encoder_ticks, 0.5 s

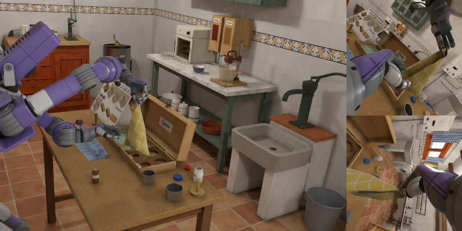R joints 146 2 -118 58 70 -112 41, 601 -163 356, -33 -75 -57, 92 -40 0, 0, tips 16 43 124, 21 53 127, 4 48 125, -13 47 122. L joints 76 -4 -81 105 -37 -106 151, 508 -148 208, 84 -50 -22, -53 -84 -8, 29, tips 15 -25 125, 21 -69 126, 4 -69 126, -13 -69 122. Torso joints 412. Base. Camera -39 -1528 877, 48 80 -35, 87 -49 8
3706,2070,702,2706,2843,775,2518,0,16,43,124,21,53,127,4,48,125,-13,47,122,2918,2006,1127,3237,1631,845,3767,29,15,-25,125,21,-69,126,4,-69,126,-13,-69,122,412,0,0,2048

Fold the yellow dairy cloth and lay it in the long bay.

3706,2070,702,2706,2843,775,2518,0,19,75,107,19,31,117,5,40,120,-13,47,122,2927,2018,1096,3202,1593,918,3808,29,15,-25,125,21,-69,126,4,-69,126,-13,-69,122,412,0,0,2048
